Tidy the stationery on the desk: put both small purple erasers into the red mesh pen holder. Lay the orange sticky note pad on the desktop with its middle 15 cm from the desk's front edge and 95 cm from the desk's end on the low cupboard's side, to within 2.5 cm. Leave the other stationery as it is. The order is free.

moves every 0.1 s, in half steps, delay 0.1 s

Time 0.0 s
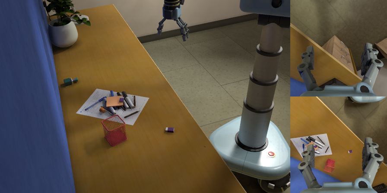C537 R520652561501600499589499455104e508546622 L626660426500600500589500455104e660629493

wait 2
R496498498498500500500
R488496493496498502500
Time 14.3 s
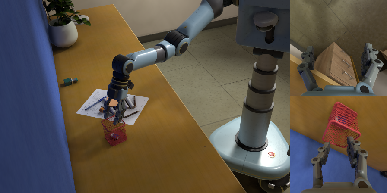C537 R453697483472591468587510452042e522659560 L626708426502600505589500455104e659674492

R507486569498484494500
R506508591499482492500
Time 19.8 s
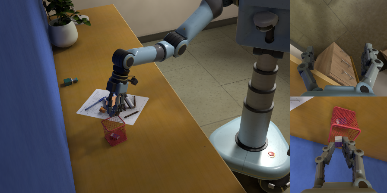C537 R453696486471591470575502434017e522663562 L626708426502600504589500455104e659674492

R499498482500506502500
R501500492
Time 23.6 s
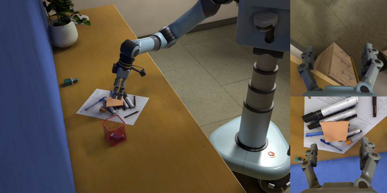C537 R451709542463593491511495401094e515676612 L626708426502600505589500455104e659674492

R500500506500502500500
hold
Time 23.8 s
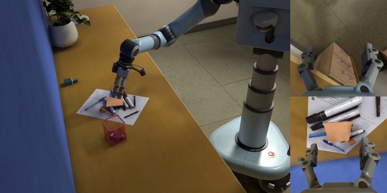C537 R451709543463593492510495401094e515676612 L626708426502600505589500455104e659674492

hold
R498506500
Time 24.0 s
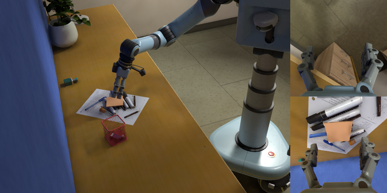C537 R451709543463593492510495401094e515676612 L626708426502600504589500455104e659674492

R496514500
R492526497
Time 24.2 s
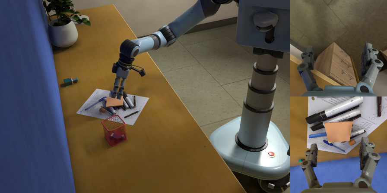C537 R450711543463593492510495401094e515677612 L626708426502600504589500455104e659674492

R488534497500498500500
R488534497
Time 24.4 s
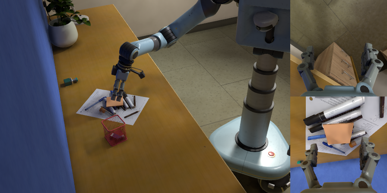C537 R449715543463593492510495401094e516678611 L626708426502600504589500455104e659674492

R492532497
R494528500500500500500
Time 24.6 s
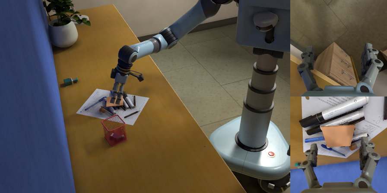C537 R448718542464593492511495401094e517679610 L626708426502600504589500455104e659674492

R494524502
R496516500
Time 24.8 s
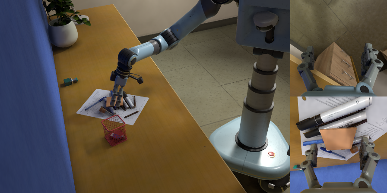C537 R447721542464593492510496401094e517680609 L626708426502600504589500455104e659674492

R498510500
hold
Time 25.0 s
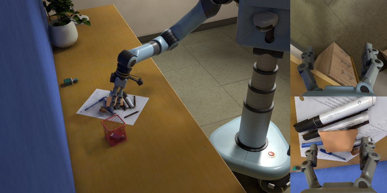C537 R447723542464593492511495401094e518680608 L626708426502600504589500455104e659674492

hold
R502500500500500500467
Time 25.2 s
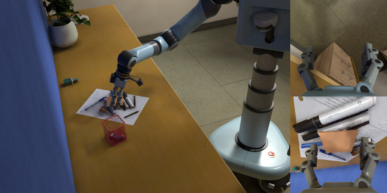C537 R447723542464593492511495401094e518680608 L626708426502600504589500455104e659674492

hold
hold
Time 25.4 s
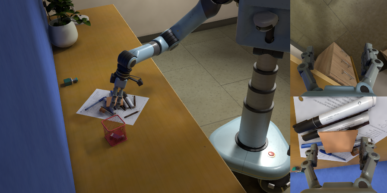C537 R447723542464593492511495401084e518680608 L626708426502600504589500455104e659674492

R500498502
hold
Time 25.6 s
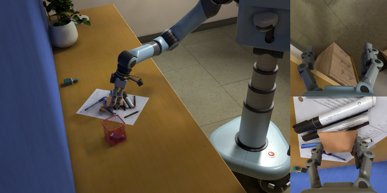C537 R447723542464593492511495401072e518680608 L626708426502600504589500455104e659674492

hold
hold
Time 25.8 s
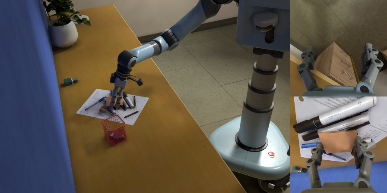C537 R447723542464593492511495401071e518680609 L626708426502600504589500455104e659674492

hold
R502490500500498500500
R504478500
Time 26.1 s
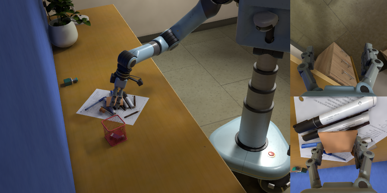C537 R447723542464593492511495401071e518680609 L626708426502600504589500455104e659674492

R508460499500494500500
R515450491500490500500
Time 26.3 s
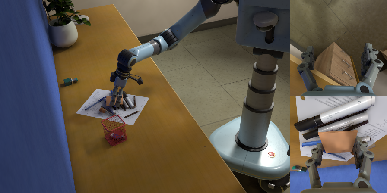C537 R448720542464593491512495401071e517679610 L626708426502600504589500455104e659674492

R532456468500484500500
R550470441500480500500
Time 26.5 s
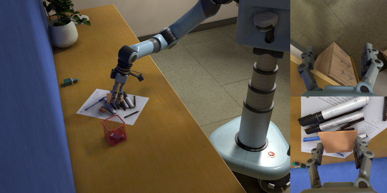C537 R449714541464593490517495402071e516678609 L626708426502600504589500455104e659674492

R563484426500480500500
R568494420500480498500
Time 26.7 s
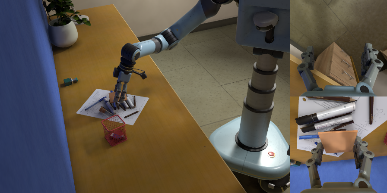C537 R454712536464593487523496403071e517680607 L626708426502600504589500455104e659674492

R568498420500480498500
R568498420500480500500
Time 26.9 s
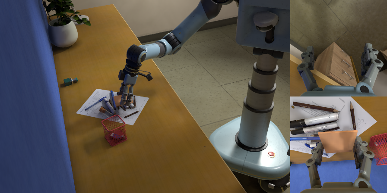C537 R461711527466593485530496405071e521683600 L626708426502600504589500455104e659674492

R568498420500480500500
R567498422500480500500
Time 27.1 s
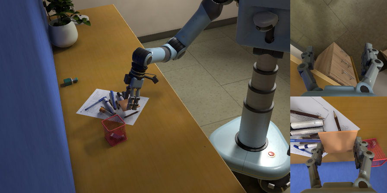C537 R471711516468593482539496408071e529687589 L626708426502600504589500455104e659674492

R568498420498480500500
R570500421498480500500
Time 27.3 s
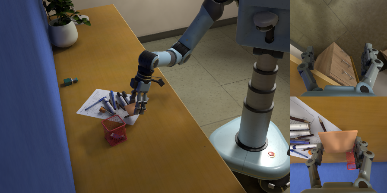C537 R476711510469593480544496410071e531688585 L626708426502600504589500455104e659674492

R569498423500480500500
R567498422500480500500
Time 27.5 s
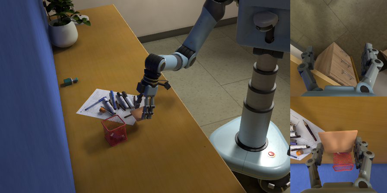C537 R485711499471593477553496415071e540690574 L626708426502600504589500455104e659674492

R568500420500478500500
R567502422498478500500
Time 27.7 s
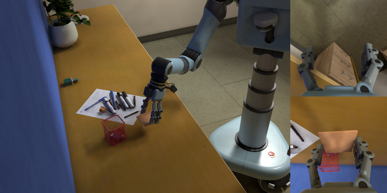C537 R493711490472593475559496419071e546689567 L626708426502600504589500455104e659674492

R563508428498480500500
R558512436500482500500
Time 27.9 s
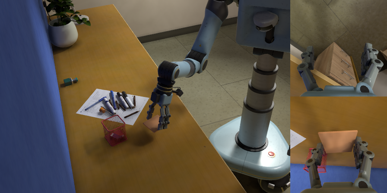C537 R500711482475593473565496424071e551688561 L626708426502600504589500455104e659674492

R550514443500484500500
R541514453498488500500
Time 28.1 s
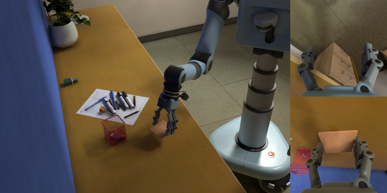C537 R506713475476593472570496429071e555687557 L626708426502600504589500455104e659674492

R532514464498490500500
R526512474498492500500
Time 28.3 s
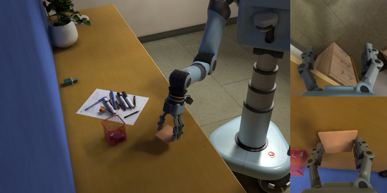C537 R510715470478593470573496432071e558686555 L626708426502600504589500455104e659674492

R517508483498494498500
R511506491
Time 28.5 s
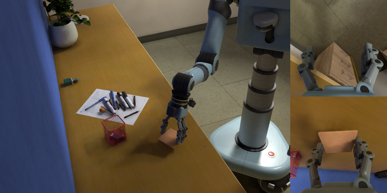C537 R513716467478593469575495434071e559685554 L626708426502600504589500455104e659674492

R504502496500498500500
R502500500
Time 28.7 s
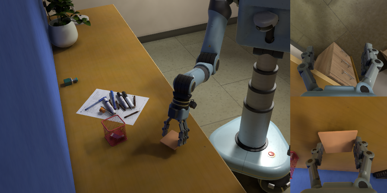C537 R513716466479593469575495435071e559685554 L626708426502600504589500455104e659674492

hold
hold
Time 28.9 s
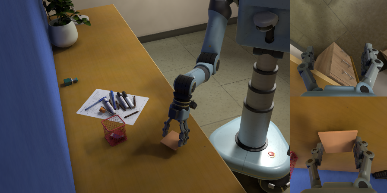C537 R514717466479593469576495435071e559685554 L626708426502600504589500455104e659674492

R500506500
R498514500
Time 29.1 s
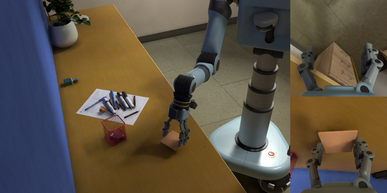C537 R514717466479593469576495435071e559685554 L626708426502600504589500455104e659674492

R498524500
R498530498
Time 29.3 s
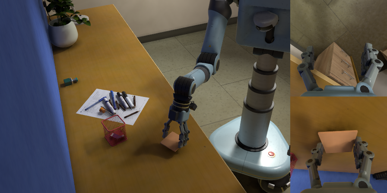C537 R513720466479593469576495435071e559685554 L626708426502600504589500455104e659674492

R498530498
R498524498
